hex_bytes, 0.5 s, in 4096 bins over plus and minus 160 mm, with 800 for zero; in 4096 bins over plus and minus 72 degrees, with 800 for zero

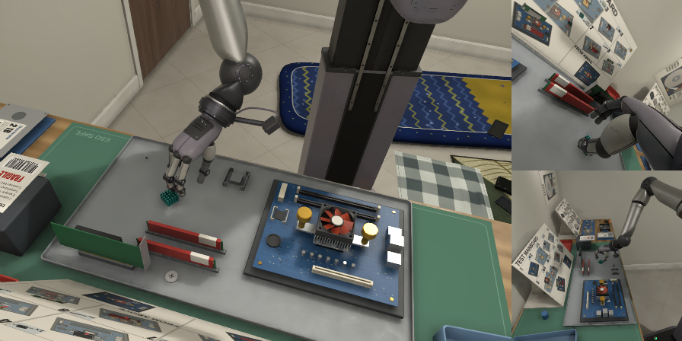R -82 494 431, -14 98 -17, -65 -22 -72, 35, tips 13 16 105, 20 63 105, 5 63 105, -8 34 56. Base. Camera 1361, 4 73 69, 100 -6 0

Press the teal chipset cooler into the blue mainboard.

6A688B92B9017F585D8D9800800800800800800800800800800800800800800800
